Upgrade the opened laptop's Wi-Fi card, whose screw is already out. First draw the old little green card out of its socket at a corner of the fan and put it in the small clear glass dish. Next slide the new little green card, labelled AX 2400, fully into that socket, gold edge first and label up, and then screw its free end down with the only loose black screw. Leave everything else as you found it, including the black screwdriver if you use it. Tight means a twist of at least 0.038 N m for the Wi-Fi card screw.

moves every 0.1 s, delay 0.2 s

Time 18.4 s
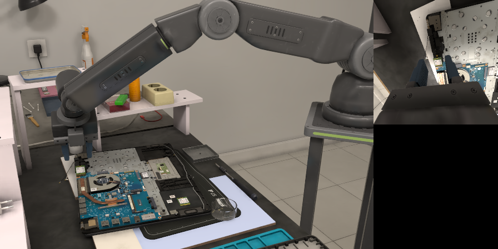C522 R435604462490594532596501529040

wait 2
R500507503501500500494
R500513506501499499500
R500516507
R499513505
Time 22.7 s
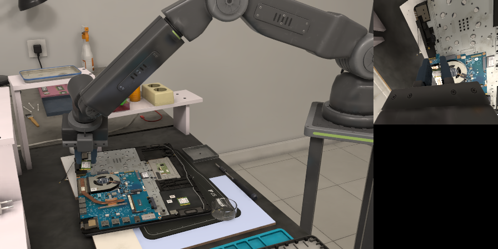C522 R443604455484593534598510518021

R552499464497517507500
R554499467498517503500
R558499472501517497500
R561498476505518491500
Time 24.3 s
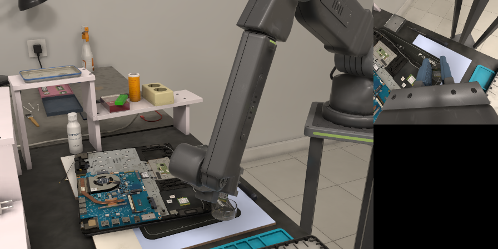C522 R520603425538557573589500454021

R500508500
hold
hold
hold
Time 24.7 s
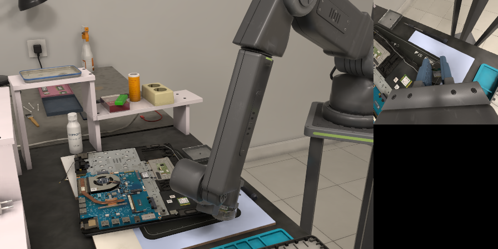C522 R520608425539557573588500453021

hold
R500502500
R500503500
R500504500
R500503500
hold
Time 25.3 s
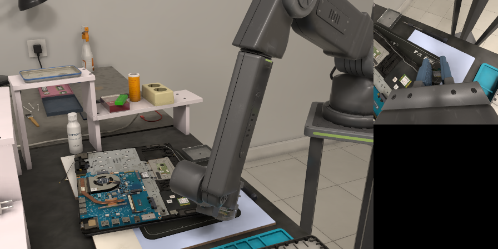C522 R520609425538557573588500453021

hold
hold
R500500500500500500510
R500500500500500500504
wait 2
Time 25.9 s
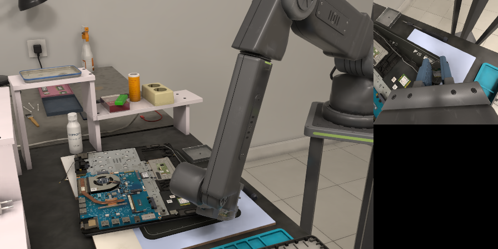C522 R520610425538557573588500453021

hold
hold
hold
hold
hold
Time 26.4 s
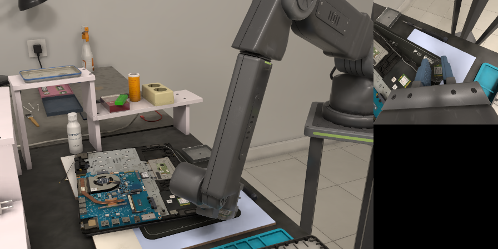C522 R520610425538557573588500453025

R500491500
R499483500498500500511
R497481501492498498500
R495485503484496495500
R492491504477494493500
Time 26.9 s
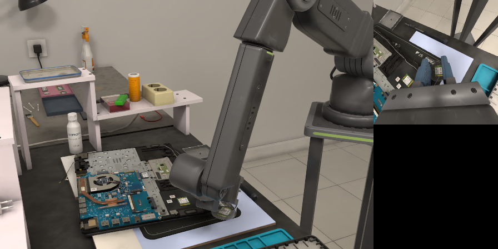C522 R520605425538559571589498454025

R489497504473492494500
R487501503471489496500
R484502503471487499500
R482502504472486502500
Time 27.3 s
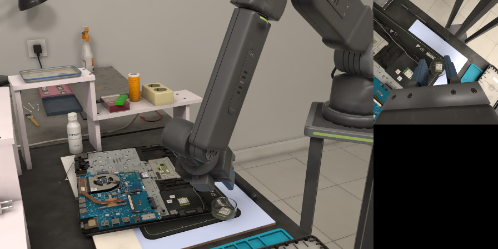C522 R516602426538577552592477467036

R479502505473485505500
R476503506475483509500
R475503508478482512500
R476503509482483513500
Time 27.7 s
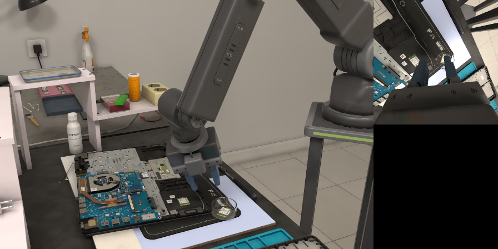C522 R509603428528592528596473493036

R478502510486485513500
R483502508491489510500
R489501506495493507500
R495500503498496504500
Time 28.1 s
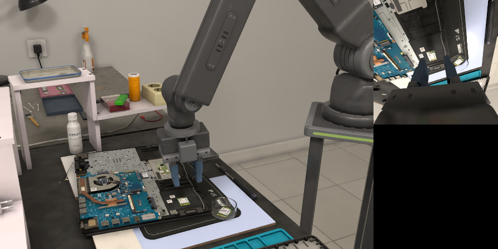C522 R499604432505600504597494524036

hold
hold
hold
hold
R500506500499500500496
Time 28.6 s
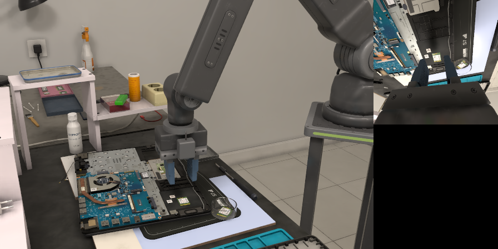C522 R497604433500600501596500529036

R500513500
R500519500499500500500
R500521500
R500518500
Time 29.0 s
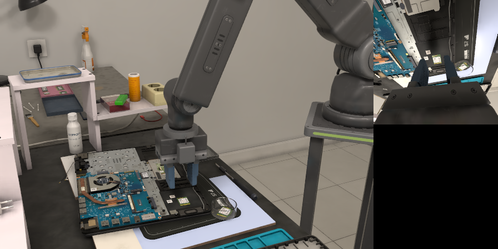C522 R497608433500600500596500529034

R500514500
R500507500
hold
R500500500
